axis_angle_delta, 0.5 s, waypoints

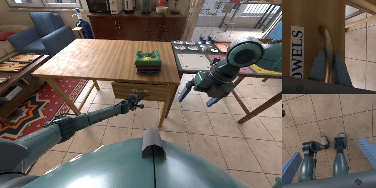R 381 -187 944, 1 18 -98, 0 -98 -18, 110. L 607 56 668, 78 -40 -47, -43 20 -88, 16. Base. Head 5 48. Camera 107 7 1271, 67 6 -74, 9 -100 0

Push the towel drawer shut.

right position: 0.0 0.0 0.0
left position: 1.7 0.0 0.1; rotation: 0.92 -0.11 -0.37 1.4; gripper: 0.0
base: 0.0 0.0 0.0
head: -0.1 -0.1
